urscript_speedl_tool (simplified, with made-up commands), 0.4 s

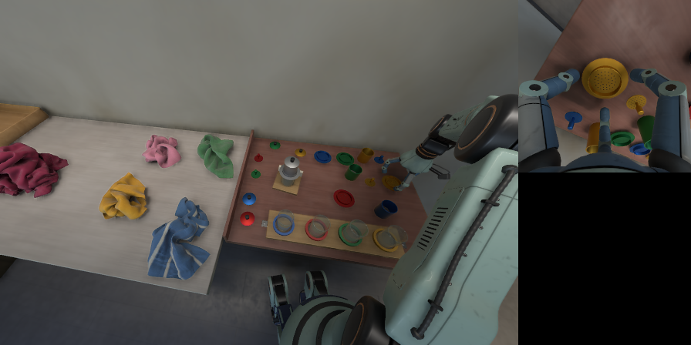R 568 587 406, -1 100 -1, -100 -1 -9, 82, tips 0 -49 146, 43 25 147, -42 25 146. Base. Camera 1426, 0 80 60, 100 0 0

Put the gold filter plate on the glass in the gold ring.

speedl(in_tool([0.002, 0.000, 0.008, 0.00, 0.00, 0.00]), a=5)
rq_move(119)
set_thumb([0.000, 0.013, 0.000])
set_index([-0.011, -0.008, 0.000])
set_middle([0.011, -0.008, 0.000])
set_base([0.000, 0.000, 0.000])
